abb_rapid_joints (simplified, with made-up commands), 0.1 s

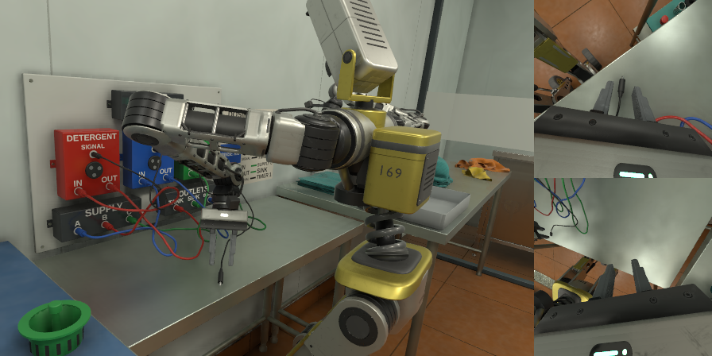R joints 99 95 -75 129 116 -91 15, 299 -307 278, 12 34 -93, 42 -87 -26, 30. L joints 97 38 -127 126 -91 80 33, 259 211 53, -25 32 -91, 79 61 0, 34. Torso joints 376. Base. Camera -264 831 460, 54 -81 -24, -82 -57 8
T_ROB_R: MoveAbsJ [98.9,94.9,-74.8,128.6,116.4,-91.5,14.6], v10, fine, tool0;
T_ROB_R: g_MoveTo 30.0;
T_ROB_L: MoveAbsJ [97.5,38.0,-127.0,126.3,-90.7,80.3,33.0], v10, fine, tool0;
T_ROB_L: g_MoveTo 33.6;
Set_torso [376.1];
Set_base [0.0,0.0,0.0];

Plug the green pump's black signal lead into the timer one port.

T_ROB_R: MoveAbsJ [99.2,94.7,-74.4,128.4,116.8,-92.0,14.9], v20, fine, tool0;
T_ROB_L: MoveAbsJ [94.1,50.3,-125.8,133.7,-105.3,74.0,34.2], v500, fine, tool0;
Set_torso [373.3];
Set_base [-0.1,0.1,0.0];
